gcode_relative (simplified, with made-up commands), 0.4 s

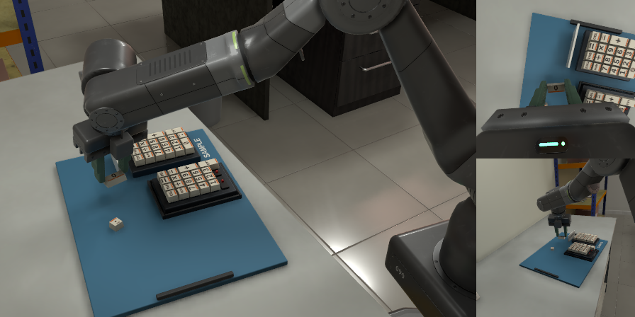R 632 -317 73, 8 -25 -97, -95 -31 0, 35. Base. Camera 697 492 685, -28 -75 -60, -94 35 -1

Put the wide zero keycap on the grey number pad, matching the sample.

G91 G1 X-81.3 Y25.4 Z1.0 A-0.2 B-0.3 C34.2 S31.5
